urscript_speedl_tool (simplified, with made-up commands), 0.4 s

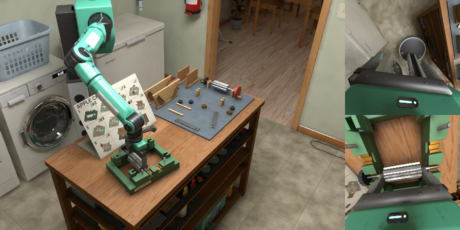R -166 1057 1144, 1 100 1, 63 0 -77, 102. L -230 709 2302, -1 100 0, 22 0 -98, 110. Base. Camera 1138, 0 58 82, 100 0 0

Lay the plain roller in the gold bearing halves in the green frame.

right: speedl(in_tool([-0.001, -0.001, 0.005, 0.00, 0.00, 0.00]), a=5)
right: rq_move(0)
left: speedl(in_tool([0.000, 0.000, 0.000, 0.00, 0.00, 0.00]), a=5)
left: rq_move(0)
set_base([0.000, 0.000, 0.000])
